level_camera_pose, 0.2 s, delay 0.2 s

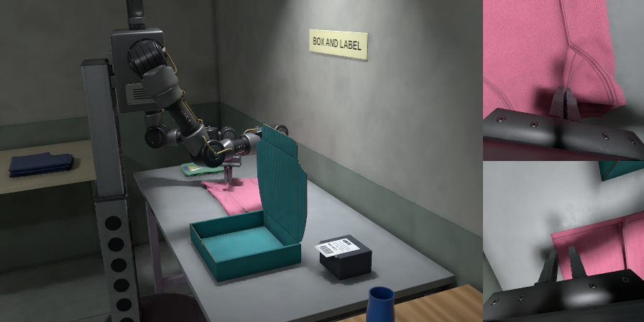R 124 690 1815, 5 98 -16, -95 0 -30, 22. L -91 754 2070, -5 100 -8, -99 -3 14, 3. Base. Camera 781, -1 30 95, 100 4 0
R531672704505598484405500470022 L477689768495600492401497514003 B500500500

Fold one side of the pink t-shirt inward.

L478688770496600492401497512000
